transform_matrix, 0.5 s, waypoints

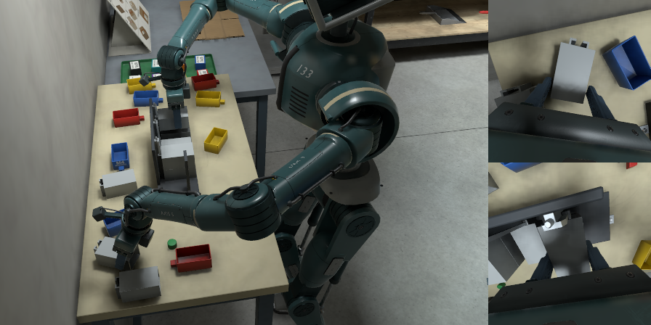R 415 -240 988, 0 1 -100, -1 -100 -1, 55. L 581 194 915, 30 -14 -94, -43 -90 -1, 68. Base. Camera 431 971 1875, -14 -73 -67, -98 18 0
right matrix: 1.000 -0.011 0.004 0.415 -0.011 -1.000 0.005 -0.240 0.004 -0.005 -1.000 0.988; gripper: 0.055
left matrix: 0.848 -0.435 0.303 0.581 -0.411 -0.900 -0.141 0.194 0.335 -0.005 -0.942 0.915; gripper: 0.068
base: 0.000 0.000 0.000

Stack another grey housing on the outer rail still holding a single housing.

right matrix: 1.000 -0.010 0.005 0.415 -0.010 -1.000 0.005 -0.240 0.005 -0.005 -1.000 0.975; gripper: 0.046
left matrix: 0.848 -0.435 0.304 0.580 -0.412 -0.900 -0.141 0.194 0.335 -0.006 -0.942 0.899
